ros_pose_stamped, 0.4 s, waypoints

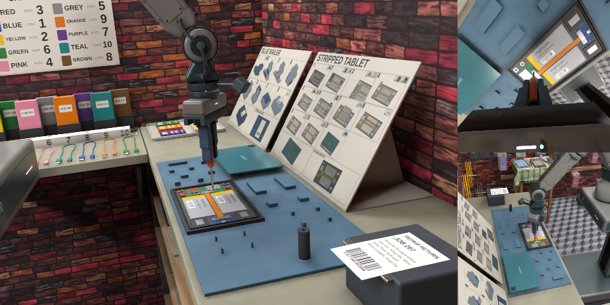R 524 159 97, 0 0 -100, -57 -82 0, 15. Base. Camera 406 -747 359, 17 95 -28, 98 -19 -8
pose: {position: {x: 0.5237, y: 0.1591, z: 0.0969}, orientation: {x: 0.955, y: -0.297, z: 0.000, w: 0.001}}
gripper: {position: 0.0149}
base: {forward: 0.0000, left: 0.0000, turn_left: 0.000}

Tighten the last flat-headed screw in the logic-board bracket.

pose: {position: {x: 0.5248, y: 0.1629, z: 0.0961}, orientation: {x: 0.984, y: 0.180, z: 0.001, w: 0.001}}
gripper: {position: 0.0000}
